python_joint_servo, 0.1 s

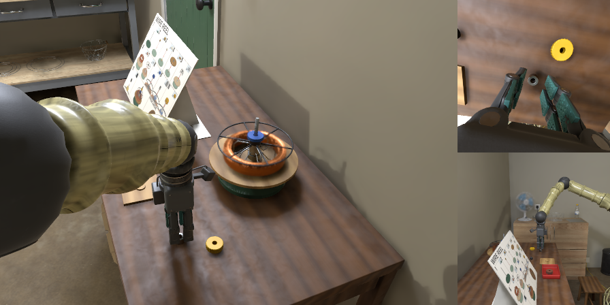R joints 128 46 29 106 -69 -55 -111, 720 -352 48, 1 0 -100, -50 -87 -1, 38. Torso joints 583. Camera 360 -819 697, 59 54 -60, 70 -72 4
arm.servo_j([2.243, 0.797, 0.512, 1.843, -1.211, -0.965, -1.929])
arm.gripper.move(0.038)
torso.move(0.583)

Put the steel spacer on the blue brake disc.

arm.servo_j([2.219, 0.789, 0.506, 1.837, -1.220, -0.941, -1.925])
